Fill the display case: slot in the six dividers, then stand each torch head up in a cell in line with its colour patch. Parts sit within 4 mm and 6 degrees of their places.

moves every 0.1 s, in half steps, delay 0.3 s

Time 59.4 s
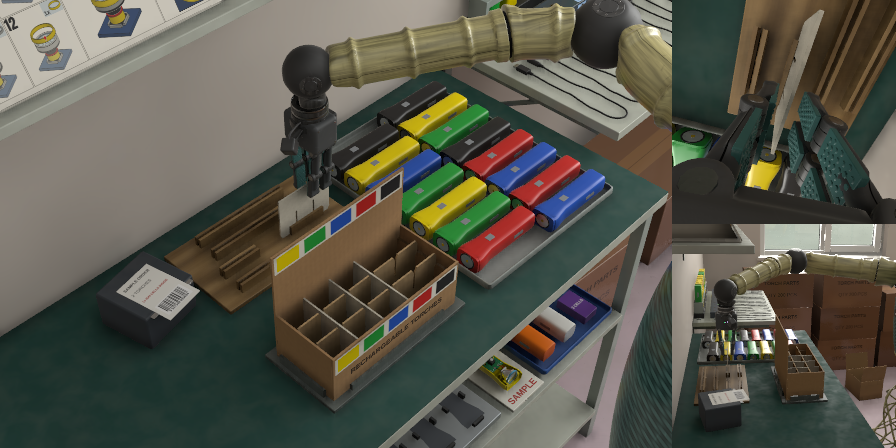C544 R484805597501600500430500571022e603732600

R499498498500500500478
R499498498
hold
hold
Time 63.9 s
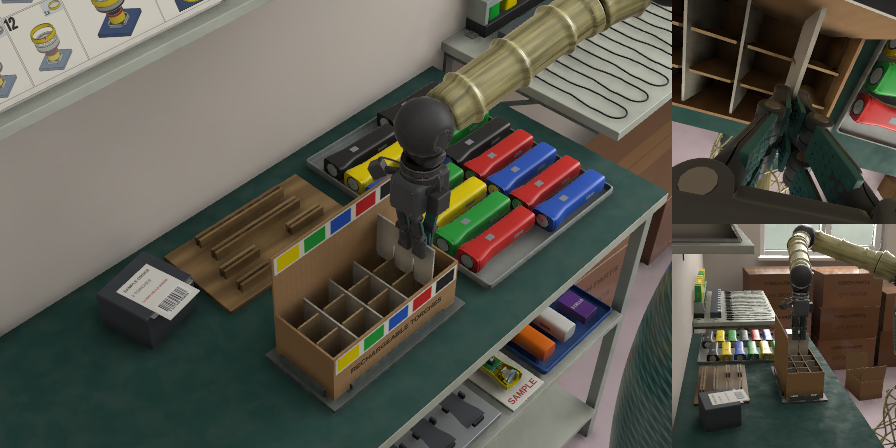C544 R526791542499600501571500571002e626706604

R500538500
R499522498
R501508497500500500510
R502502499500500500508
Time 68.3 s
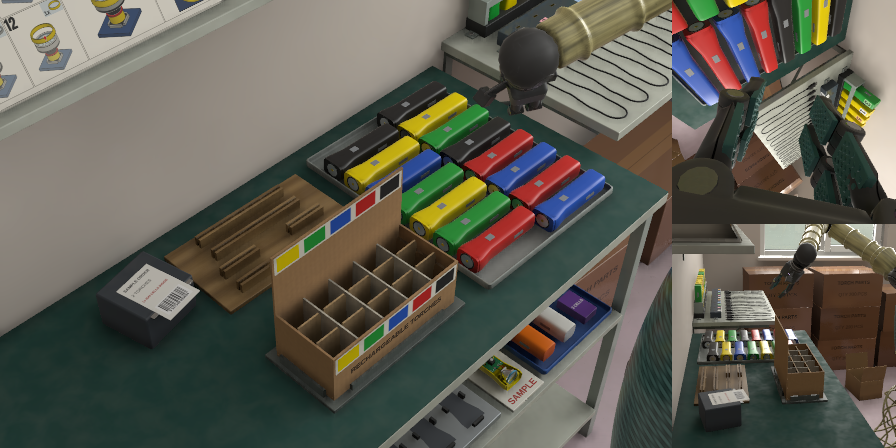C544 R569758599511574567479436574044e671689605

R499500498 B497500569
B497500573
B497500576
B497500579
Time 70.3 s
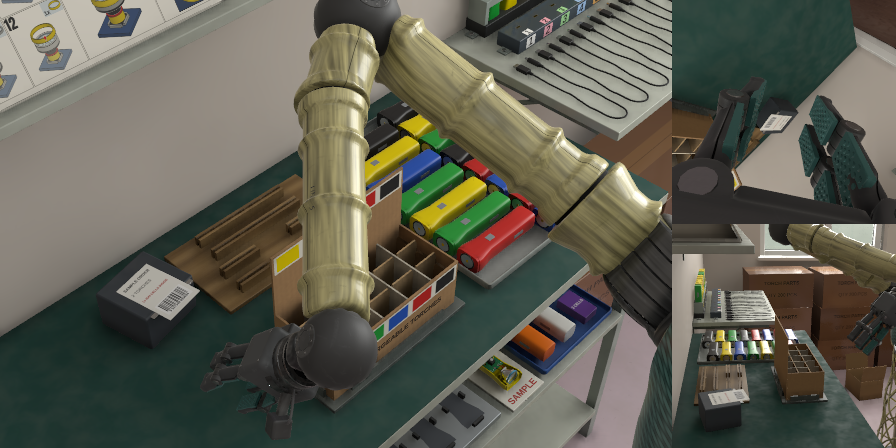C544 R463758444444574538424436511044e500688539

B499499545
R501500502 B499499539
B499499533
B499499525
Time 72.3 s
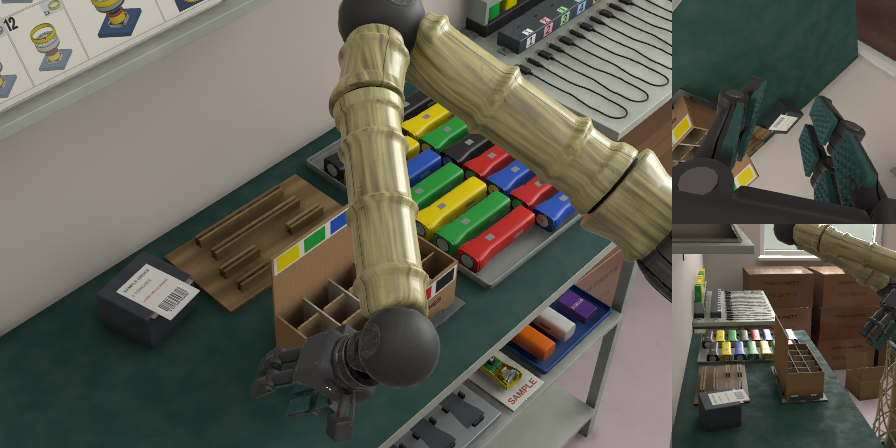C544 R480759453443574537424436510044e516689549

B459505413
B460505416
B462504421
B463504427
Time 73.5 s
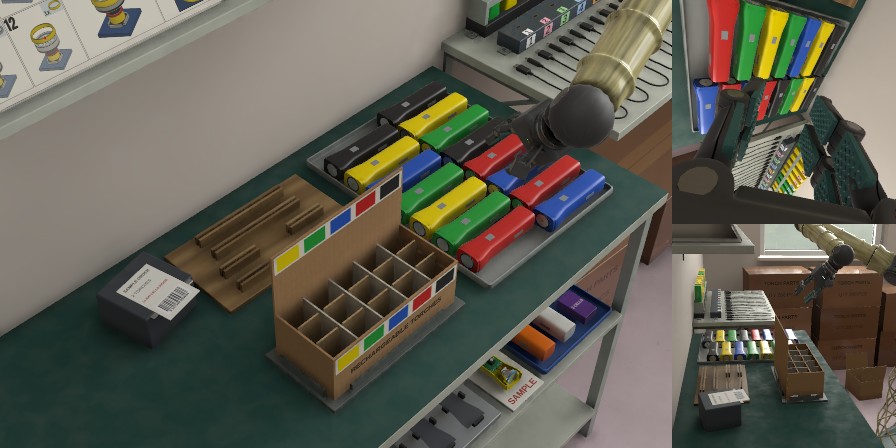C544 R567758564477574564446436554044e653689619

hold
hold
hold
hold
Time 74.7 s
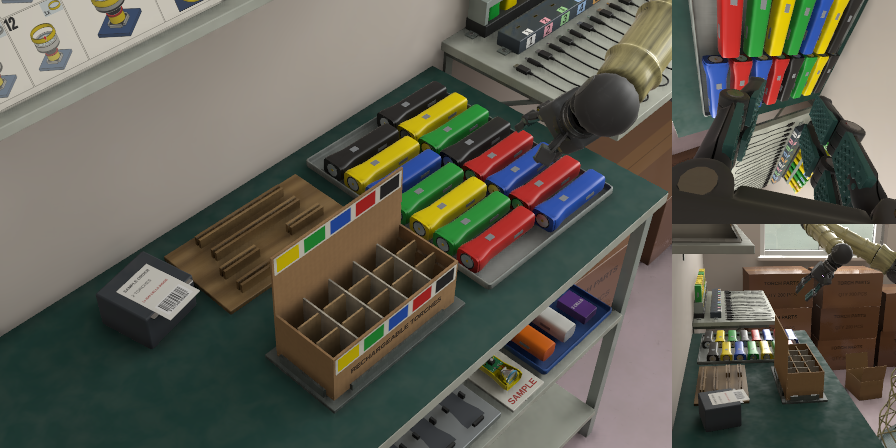C544 R576759570481574565448436557044e666687619

Re507442465
Re505442461
Re503442458
Re503450462
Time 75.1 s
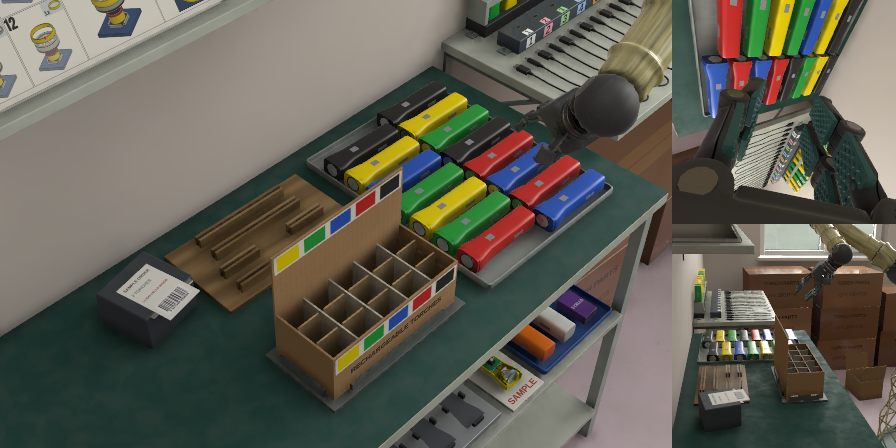C544 R576758570481573565448436557044e667675613

hold
hold
hold
hold
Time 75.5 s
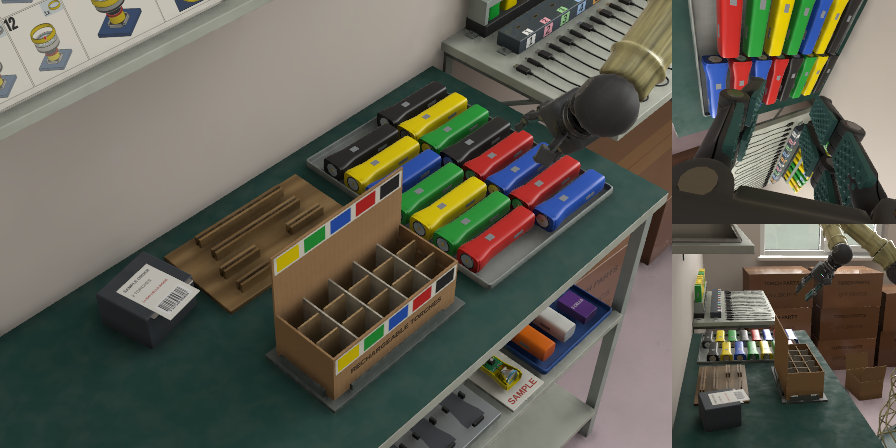C544 R576758570481573565449436557044e668663604

hold
R495514503495500496500
R487532509491500491500
R474560520485500483500
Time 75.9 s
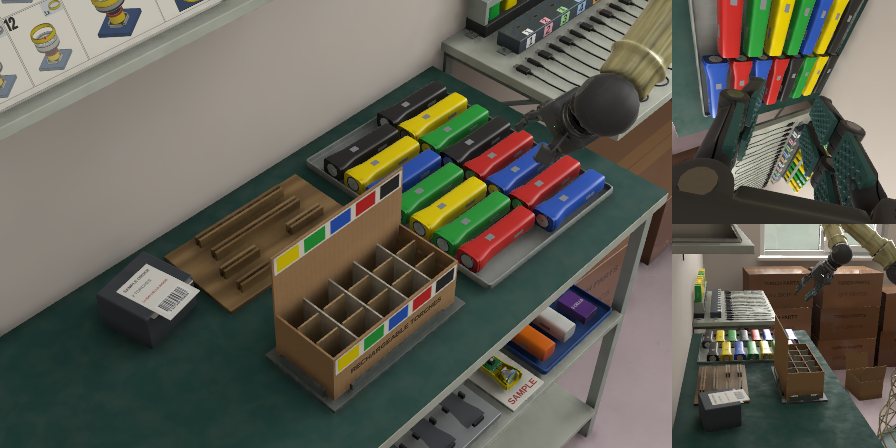C544 R576758570481574565448436557044e668662604

R463584528478500475500e457550522
R456598532475500473500e450564526
R453604535472498472500e447568523
R455606535469498471500e442570519
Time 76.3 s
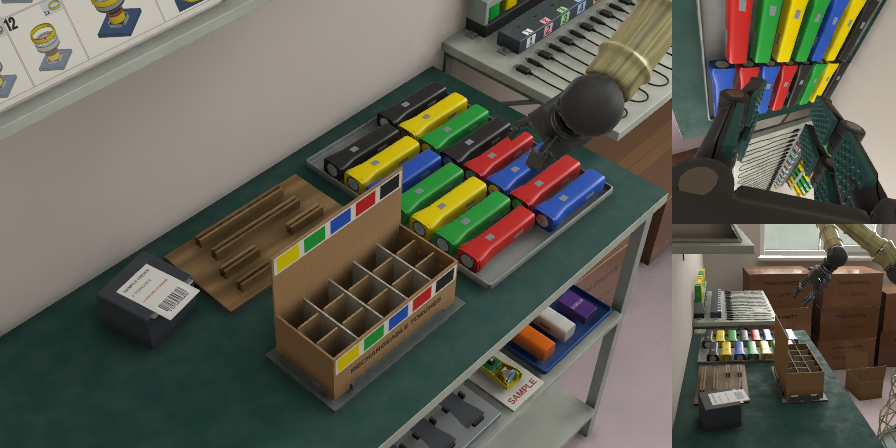C544 R574765572486579560444444561044e664666605

R455604535469498471500e438572514
R457600534472498472500e437574510
R459592530476500474500e439570504
R471568522482500482500e454556501
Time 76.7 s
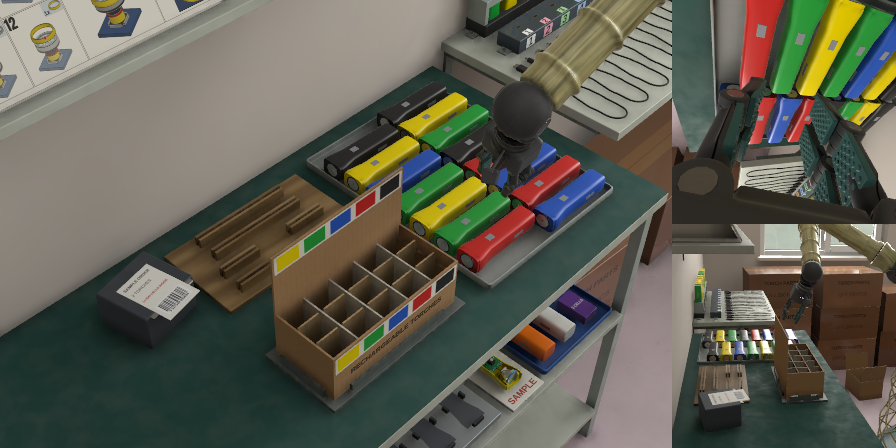C544 R564787580505590543434471570044e652680610

R481540512488498490500
R493516504
R498502501
R500498500500500500500
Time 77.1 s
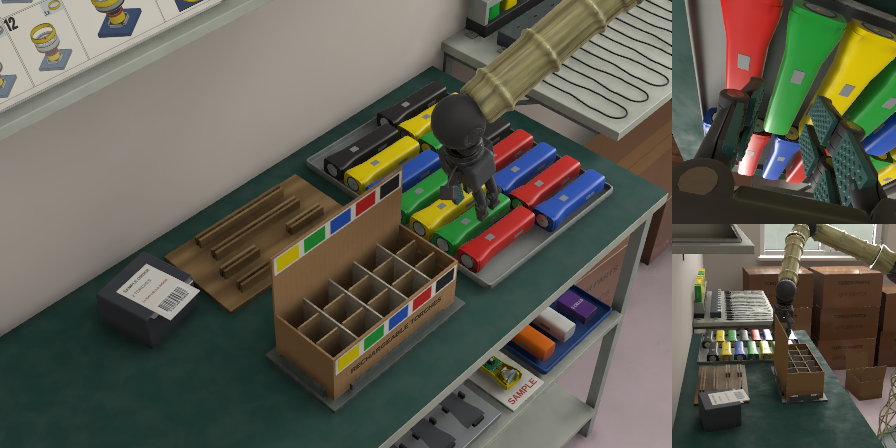C544 R556805586522594527431495573044e639694610

hold
hold
hold
hold
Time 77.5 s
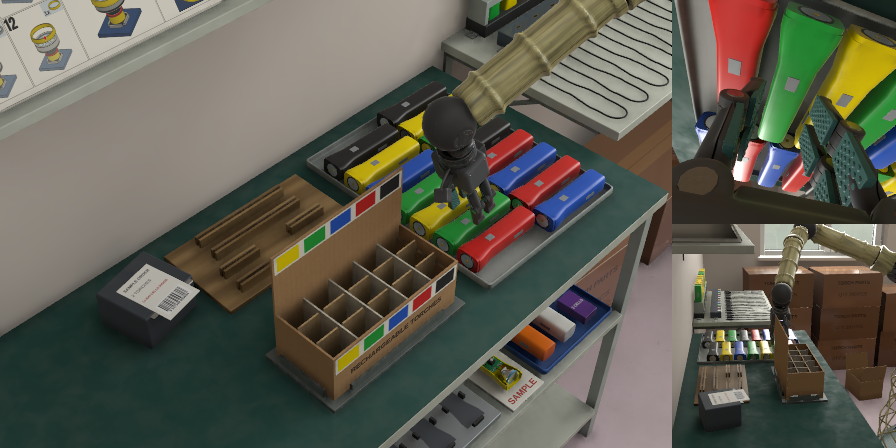C544 R554809587525594524431500572044e638696610

R501498497
R501496497
hold
R499498498
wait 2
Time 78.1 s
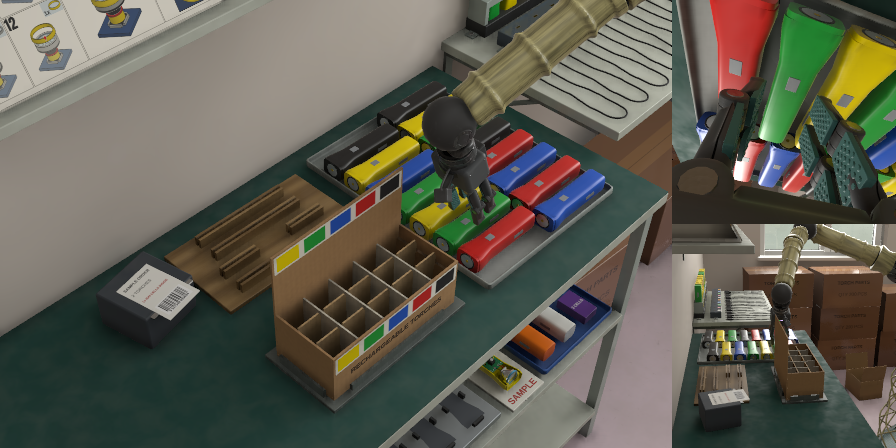C544 R554809587525594524431500572044e638696610

R500514500
R499530503503500501500
R499542503e487520500
R498546501e485526501
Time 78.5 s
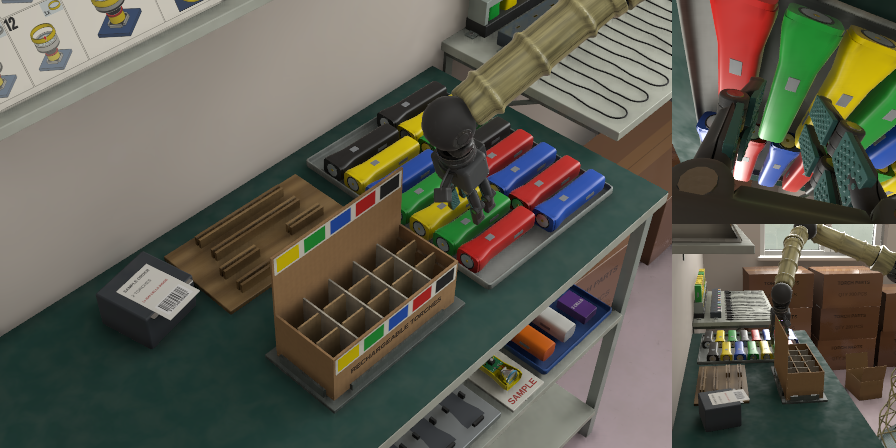C544 R554809587525594524431500572044e638696610

R500542500
R499532498
R501518497
R502506499500500500488
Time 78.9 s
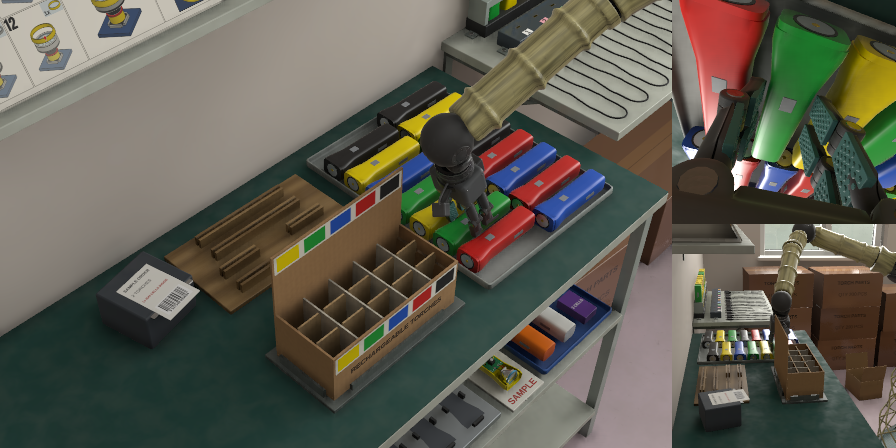C544 R554818587525594525431499572044e635700610

hold
hold
hold
hold
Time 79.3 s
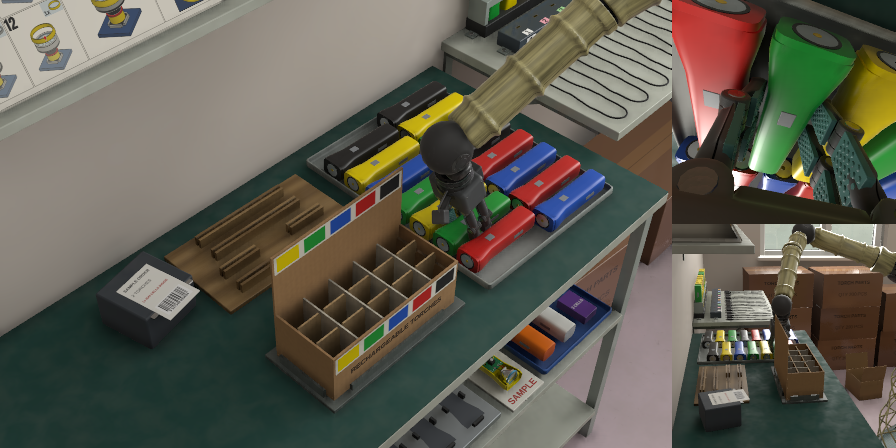C544 R554821587525594525431499572040e633701610

hold
R500486500500500500504
R500466500
R498432492500504504500e528470506
R495410482501508511500e538462508
R489408465501516524500e544456507
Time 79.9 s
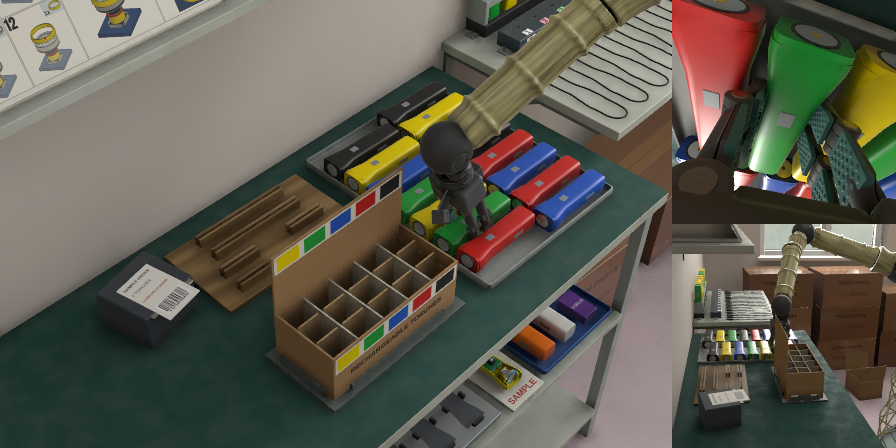C544 R554820587525594524431500572039e634701610

R482420448500526536500e546456506
R479428441501530542500e542460503
R478430439500530543500e538462500
R476432440500528543500e534462496
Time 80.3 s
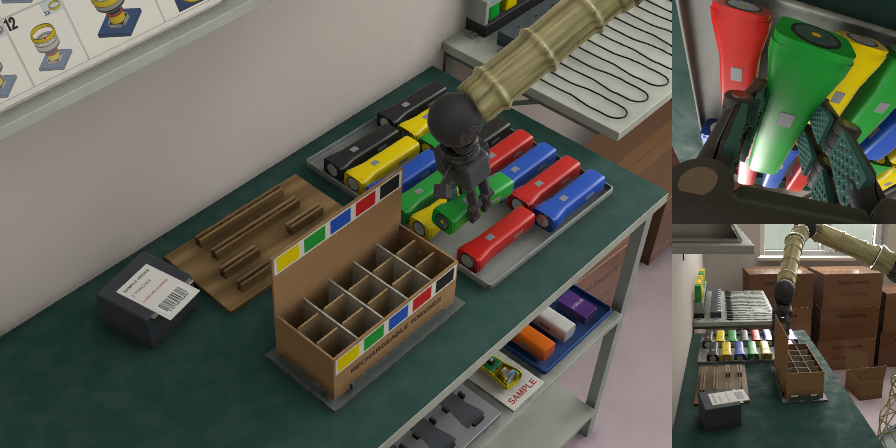C544 R553804583517596523436493577039e641693611

R473436439501528545500e524464490
R469444440501530545500e511466486
R464452442500530543500e496468479
R456462444500528543500e482472473
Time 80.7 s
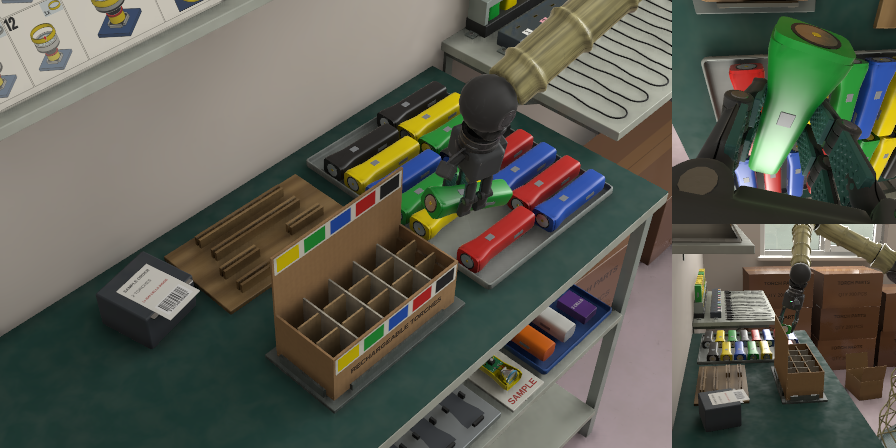C544 R548789571491597523460475588039e649684611

R448472443502530544500e464478465
R440480445502530544500
R434488446501530545500
R428494447501528545500e422504450
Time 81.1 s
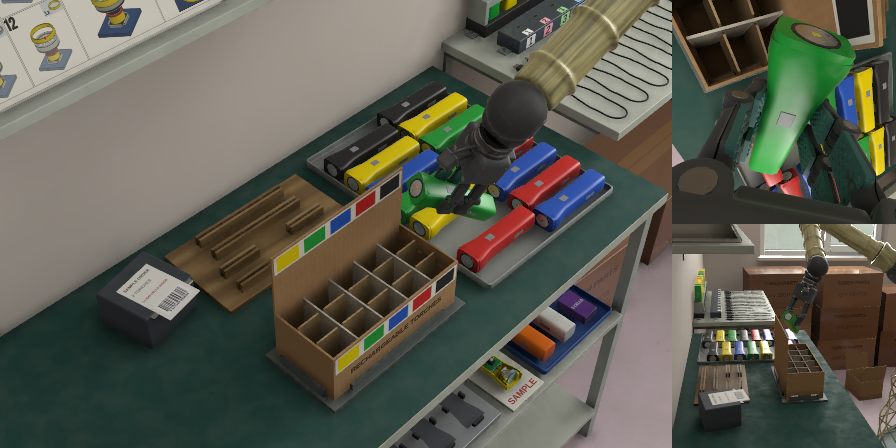C544 R540778558465590528489467594039e649677606

R423500447501528545500e413514446
R423504447502530544500e405522438
R424502449502530544500
R424502449501530545500
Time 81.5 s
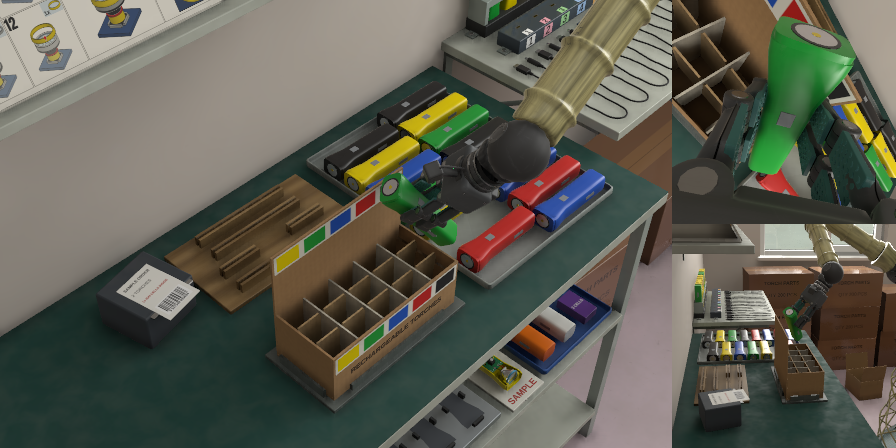C544 R526775547445574538521468592039e635675596

R422502450501530545500
R423504452502530544500
R428502452503528541500e413550414
R446502460503522532500
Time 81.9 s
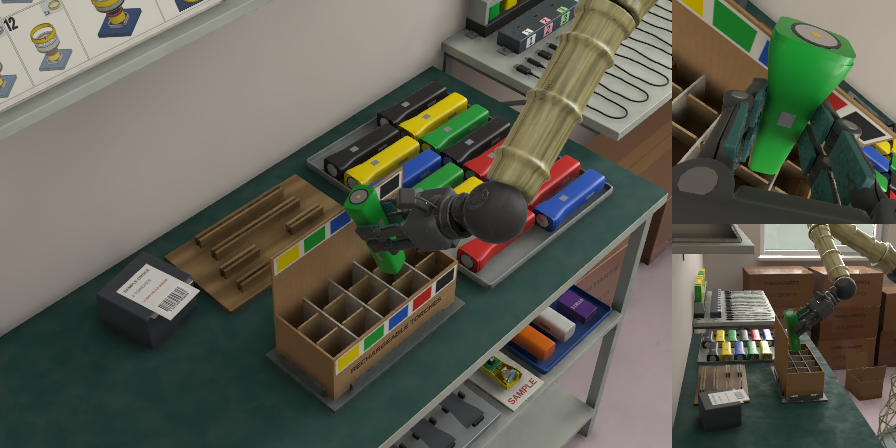C544 R510775535434555552550480584039e616680581

R466500477503516523500
R485498492
R496500497
R500500500500500500500
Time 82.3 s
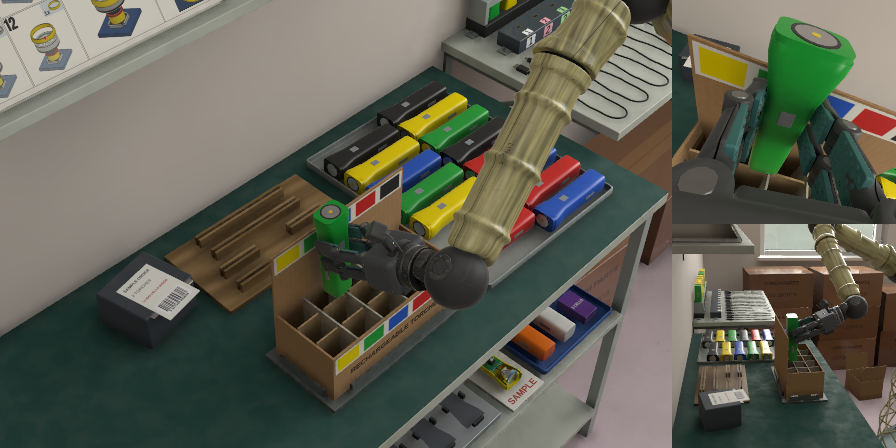C544 R495776525433535565569497573039e599689564

hold
hold
hold
R501500502
hold
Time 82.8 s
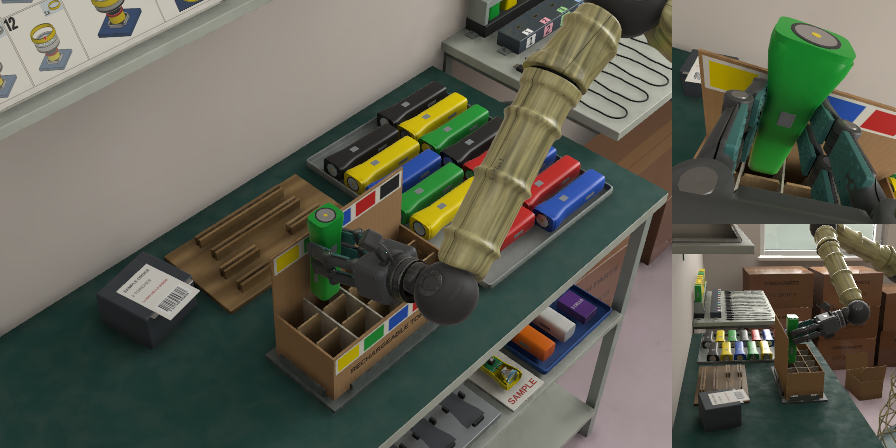C544 R493776524433531567571500570039e596691561

hold
R500500500
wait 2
R499500503
R497506504501500502500
R499522503
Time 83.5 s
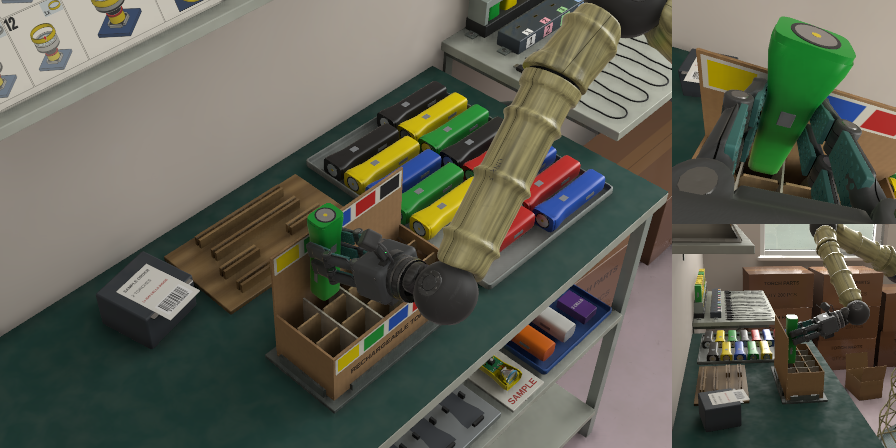C544 R493776524433531568571500570039e596691561

R500540500
R498554501499500498500e483538502
R498566501495500496500
R498568501
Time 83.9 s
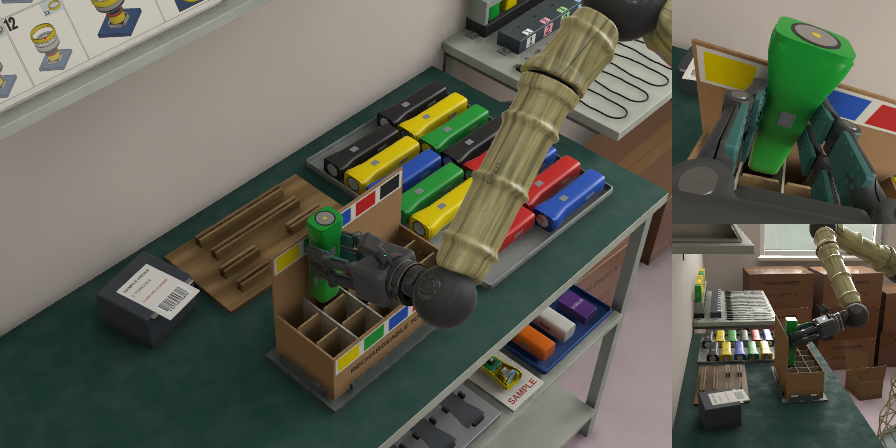C544 R493779525433531568571500570039e595692561

R500560500
R501536497
hold
R502498499
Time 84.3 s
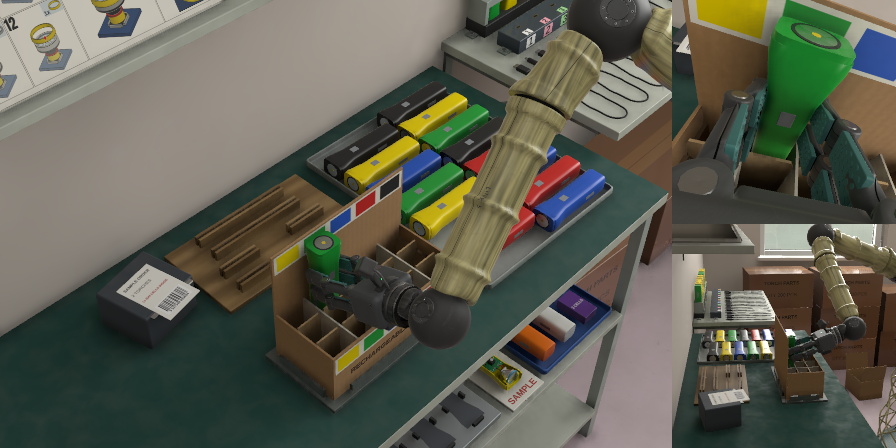C544 R492793525434533567571500570039e591700561

hold
hold
hold
R500500500500500500510
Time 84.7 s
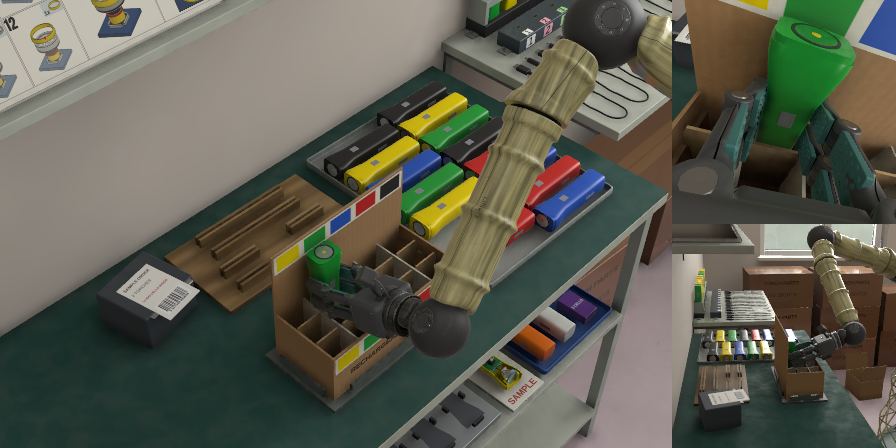C544 R492796525434533567571500570039e590703560

R500500500500500500505
hold
hold
R502498499500500500511
hold
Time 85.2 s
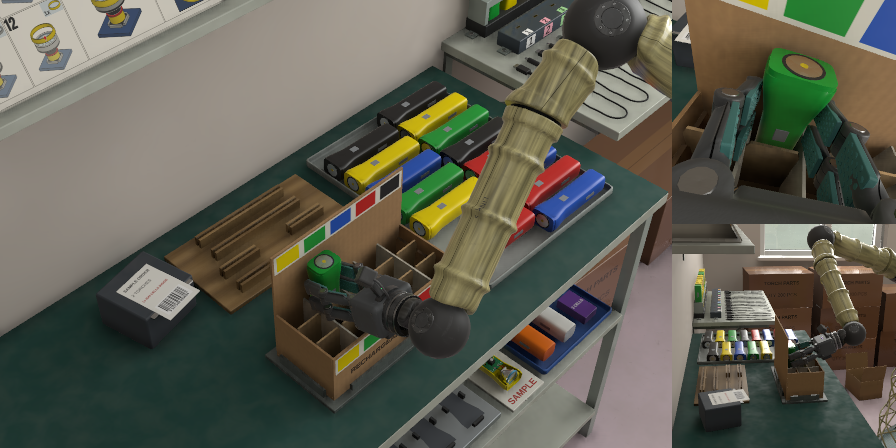C544 R492796525434533567571500570048e590703560

hold
hold
hold
R500500500
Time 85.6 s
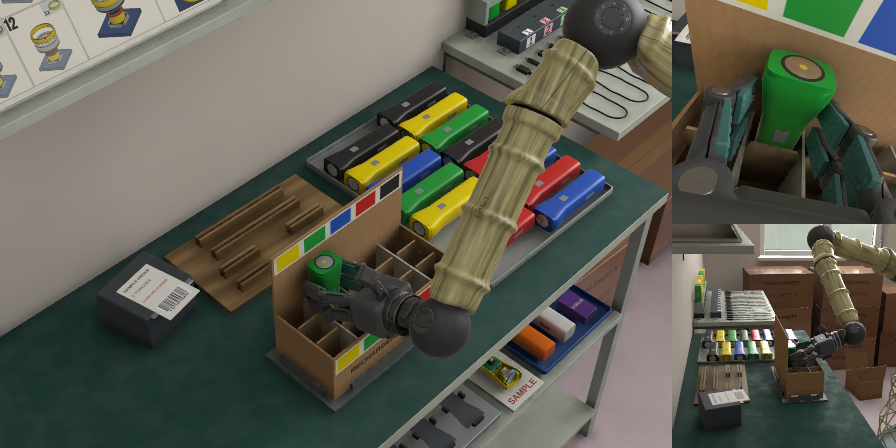C544 R493796525434533567571500570059e590703560

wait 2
R503484496
R505468493e509482504
R509454491e512476505
R511448490e515468503
R510442488e517462502
R513442486e517462502
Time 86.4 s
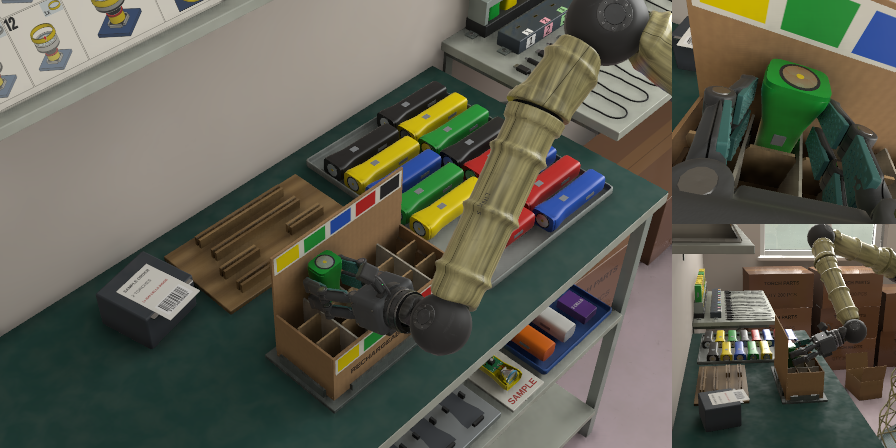C544 R493793524434533567571500570059e591701560

R524444490501498497500e522460509
R538450496501494493500e533456521
R556466516501486479500e555452550
R570482540499478467500e576454578
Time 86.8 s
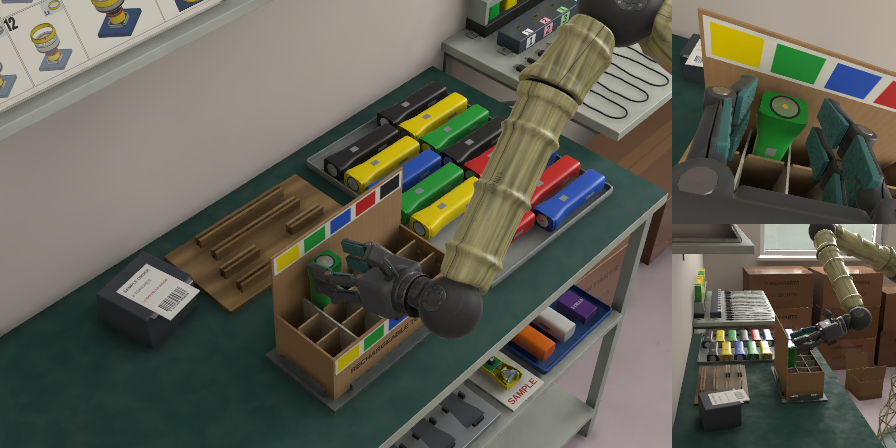C544 R496781522433533567571500570059e595693561

R575496558498474461500e591458593
R573504564498470456500e598466594
R571506563499468455500e600474590
R571506563499470455500e601478583
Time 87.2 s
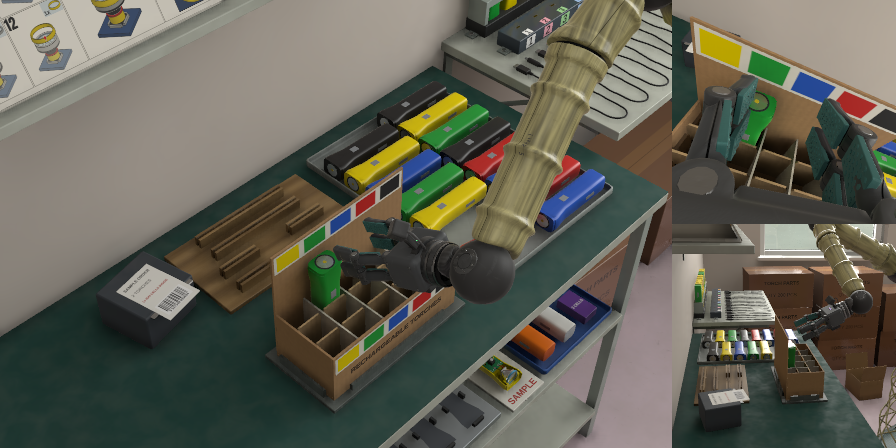C544 R507774525433543560563490577059e606684571

R571504564497470454500e599484575
R570506565499470454486e596490568
R563510566499470455500e586496557
R557518567499470454500e573504550
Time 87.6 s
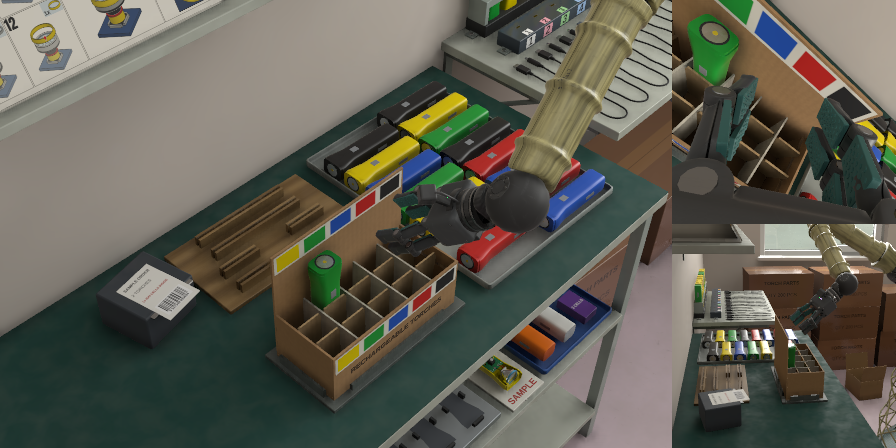C544 R522775539438564546538474589059e626677590

R548524567497470454500e558514542
R540530569497470454500e541520535
R532540571499470455500e521528527
R523546571499470455500e501532520
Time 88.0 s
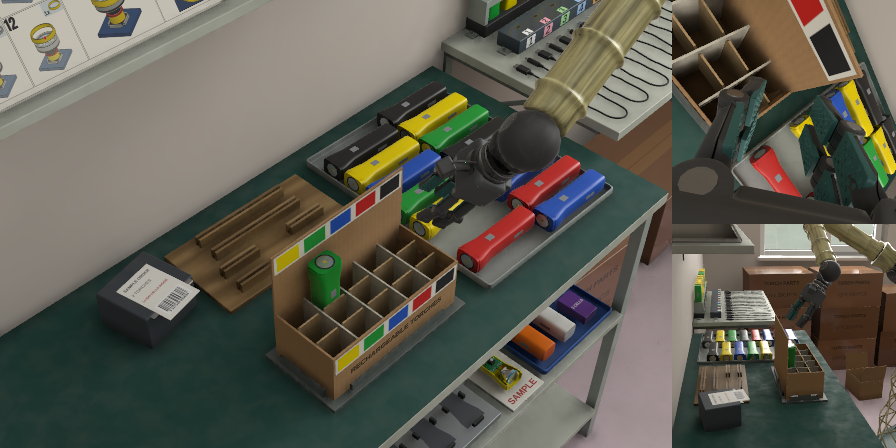C544 R536777553454582533507466594045e645677604

R512554572499470455500e484536513
R506558573499470455500e470540507
R503564575499470455500e458542501
R502564573500470457500e450542494
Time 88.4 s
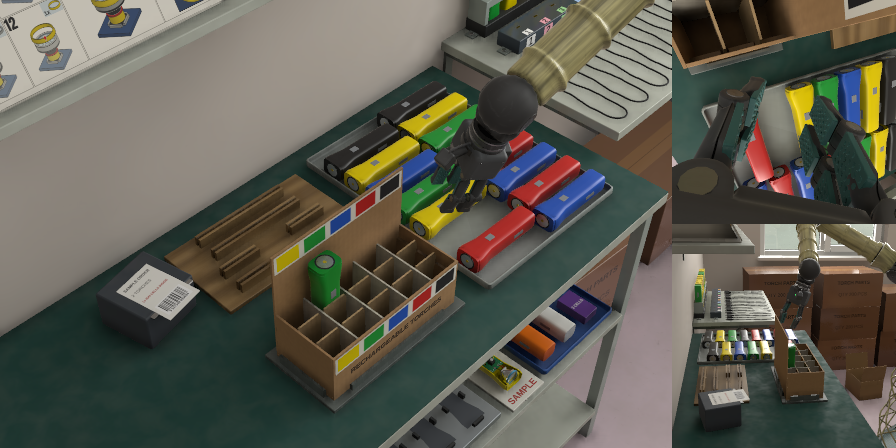C544 R543785569477594524475471592045e651682610

R502562573500470457500e445542490
R502558569501470459500e443542486
R501544554501478468500e452534486
R500528534501486479500
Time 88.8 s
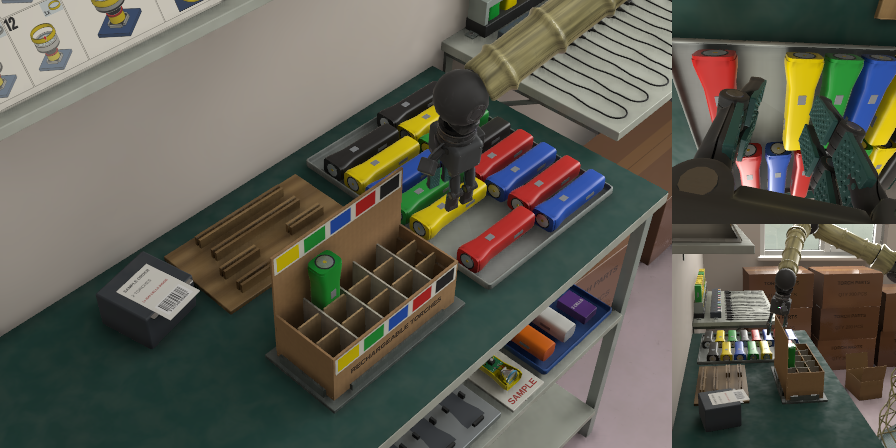C544 R544799585504598521447484584045e643691611

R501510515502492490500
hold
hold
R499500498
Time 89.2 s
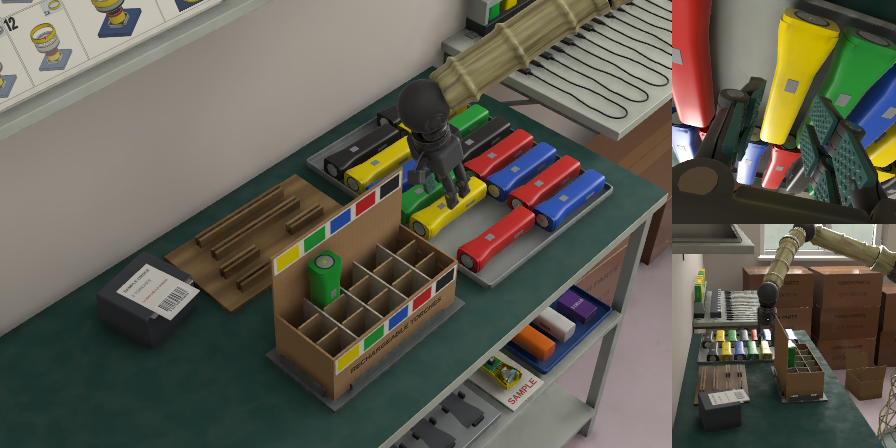C544 R544809597525594523432500574045e633699609

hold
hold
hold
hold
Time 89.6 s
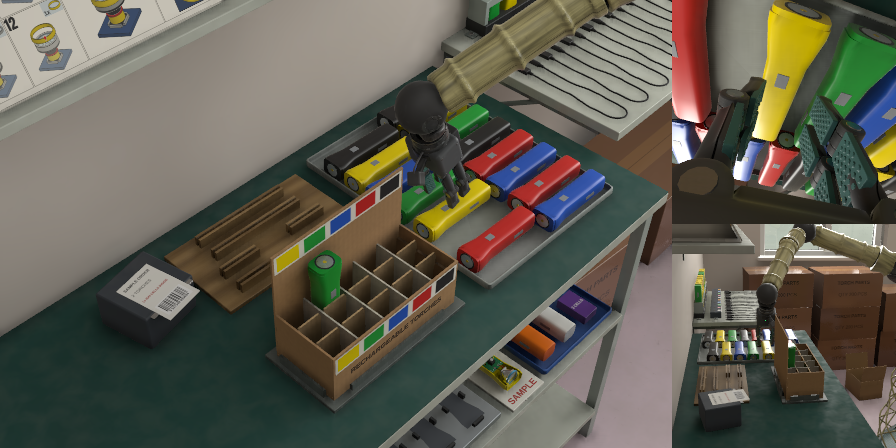C544 R544809597525594524431500573045e633699608

hold
R510498488500502500500
R522498477500504500500
R527498475500504500500
R525498478498504501500
R515498486
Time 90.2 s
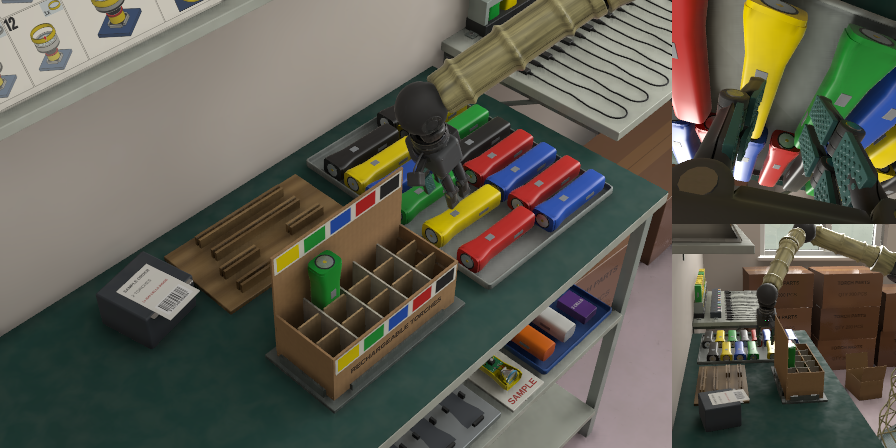C544 R545809597525594524432500573045e633698608

hold
hold
hold
R499514498e495512503
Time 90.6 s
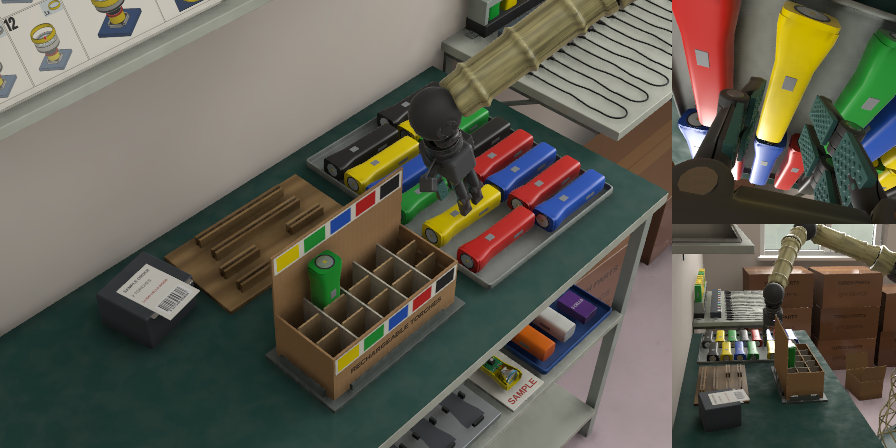C544 R550809592525594523434500575045e636696609

R499530498e490520503
R500542500e487522500
R500544500e486520498
R502540499e486520498
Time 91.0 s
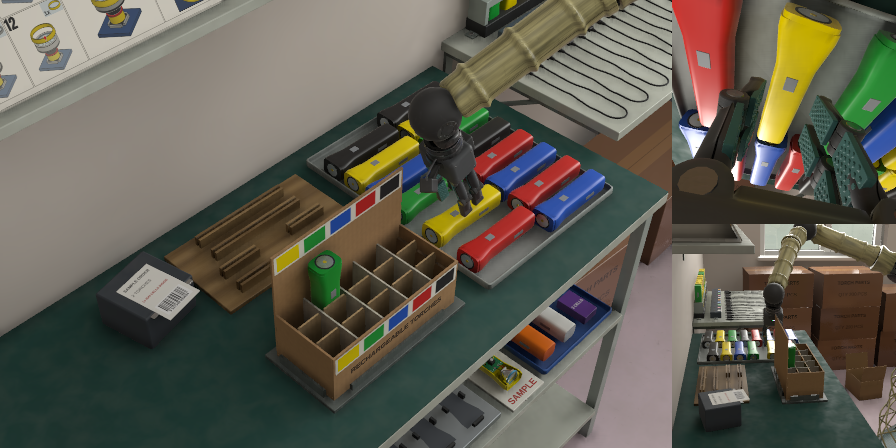C544 R550810592525594522434500575045e635697609

R501532497e488516499
R501518497e494512501
hold
hold
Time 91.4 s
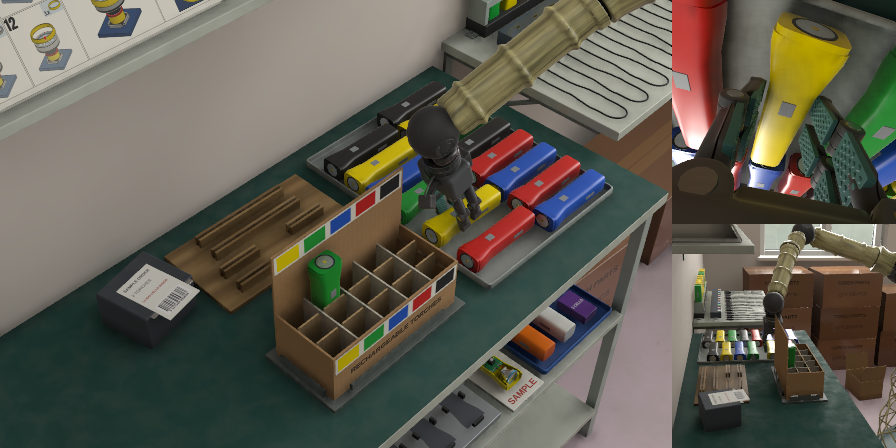C544 R549819592526594522434500575045e632702609

R500496500500500500488
hold
hold
hold
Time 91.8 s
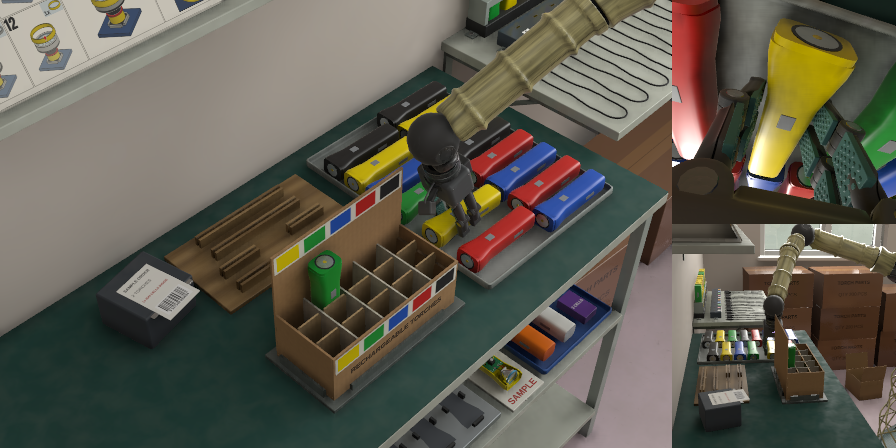C544 R550822592526594522434500575045e632703609

hold
hold
R499484498500500500504
R501462497
R500432491502502504500
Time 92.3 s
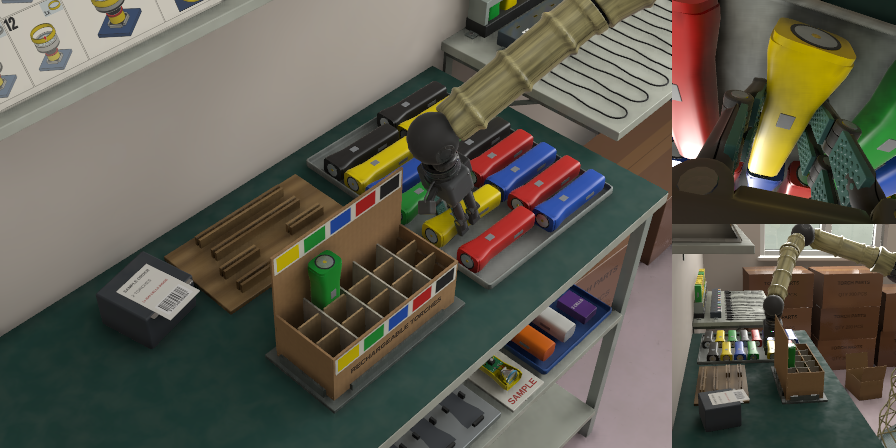C544 R549821592526594522434500575039e632703609

R498410479503506510500e536456504
R495404451502516521500
R496412428502524535500
R496416414503526541500e549444499
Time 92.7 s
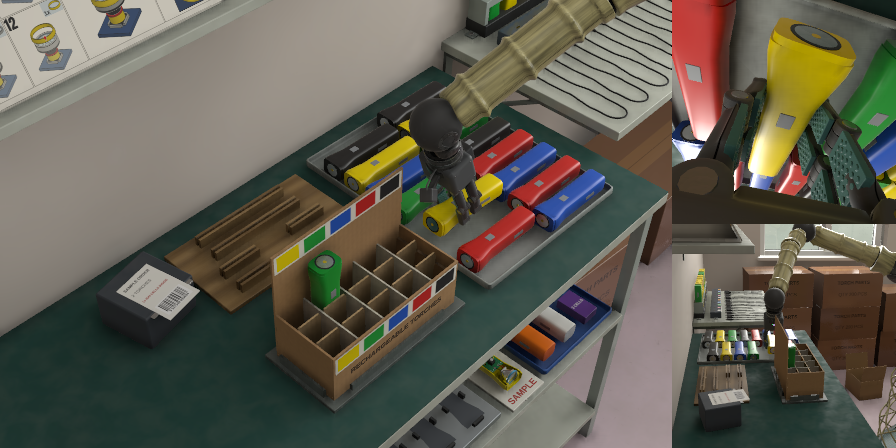C544 R549811591524594523434498575040e634699609

R494418411502528544500e546450497
R490424411502528544500e533452490
R482432413502528544500e519450479
R473444413502528544500e497452468
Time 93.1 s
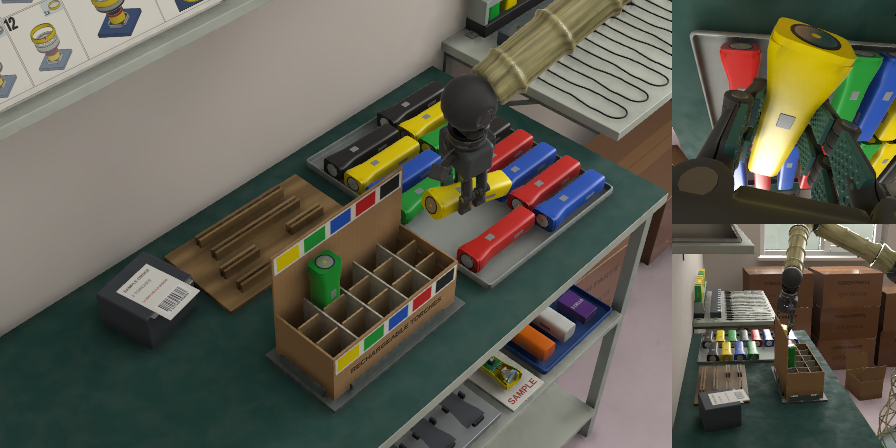C544 R549792576502597523451481585040e644687610

R461452412502528544500e479456459
R449464414502528544500e459460447
R440478414502528544500e440468436
R429490415503528546500e421478426
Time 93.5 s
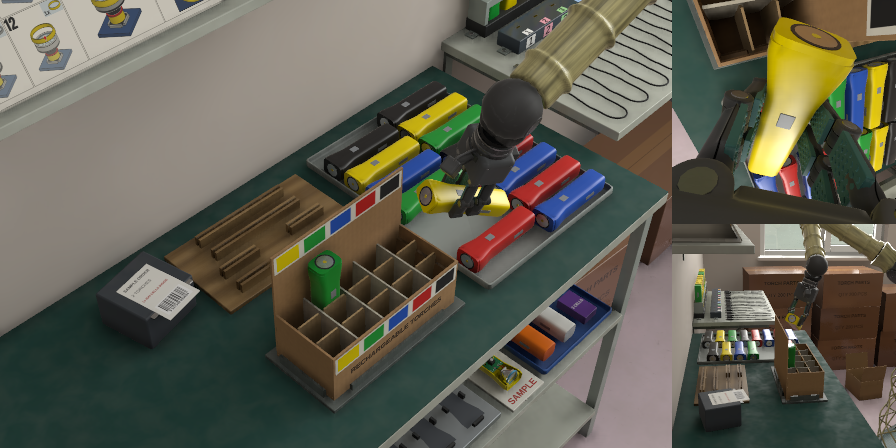C544 R544779557475593527479467592040e648676605

R420496415503528546500e406490418
R415500418503528546500e400502410
R415504418503530546500e396512403
R415504418505530545500e394522395
